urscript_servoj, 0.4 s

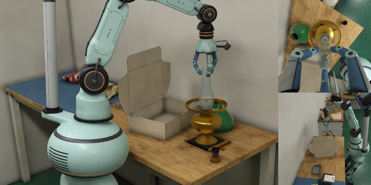R joints 40 14 97 4 64 153, 369 -297 1119, 0 0 -100, -97 24 0, 35, tips 0 -24 146, 23 13 147, -22 14 146. Torso joints 298. Base. Camera -1085 -1191 1592, 71 63 -31, 65 -76 -5
servoj([0.6898, 0.2502, 1.6869, 0.0744, 1.1175, 2.6685])
rq_move(192)
set_thumb([0.000, -0.024, 0.146])
set_index([0.023, 0.013, 0.147])
set_middle([-0.022, 0.014, 0.146])
set_torso([0.298])
set_base([0.000, 0.000, 0.0000])

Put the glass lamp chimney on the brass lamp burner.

rq_move(185)
set_thumb([0.000, -0.027, 0.147])
set_index([0.025, 0.014, 0.147])
set_middle([-0.025, 0.015, 0.146])
set_base([0.000, 0.000, -0.0001])
